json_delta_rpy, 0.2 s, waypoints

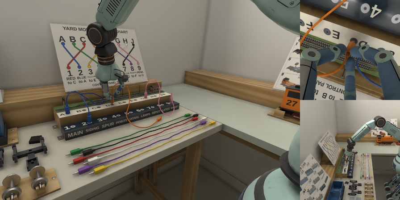R 606 69 102, 24 -20 -95, 27 95 -13, 12, tips 0 -16 146, 8 5 144, -15 9 146. Base. Camera -39 349 326, 76 -56 -33, -58 -81 4

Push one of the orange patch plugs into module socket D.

{"arm": {"position": {"x": 2.4, "y": -1.8, "z": 5.5}, "rotation": {"roll": 6.1, "pitch": 7.6, "yaw": 0.9}, "grip": 0.07, "thumb": {"thumb_x": 0.0, "thumb_y": 4.0, "thumb_z": 0.0}, "index": {"index_x": 2.0, "index_y": 1.0, "index_z": 2.0}, "middle": {"middle_x": 4.0, "middle_y": -2.0, "middle_z": 0.0}}, "base": {"forward": 0.1, "left": 0.0, "turn_left": 0.0}}
